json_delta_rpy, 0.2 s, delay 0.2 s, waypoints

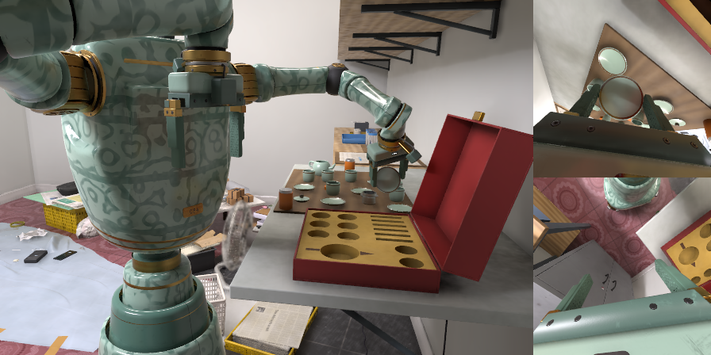R 383 -156 260, 0 0 -100, 0 100 0, 110. L 427 476 114, -18 46 -87, -66 -71 -24, 74. Base. Camera 823 -562 362, -61 76 -23, 78 63 1

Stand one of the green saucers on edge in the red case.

{"right": {"position": {"x": 0.0, "y": 0.4, "z": -0.2}, "rotation": {"roll": 0.2, "pitch": 0.1, "yaw": 0.0}}, "left": {"position": {"x": 48.2, "y": -95.9, "z": -4.3}, "rotation": {"roll": 2.7, "pitch": 16.9, "yaw": -12.4}, "grip": 0.58}, "base": {"forward": 0.2, "left": -0.2, "turn_left": -0.1}}
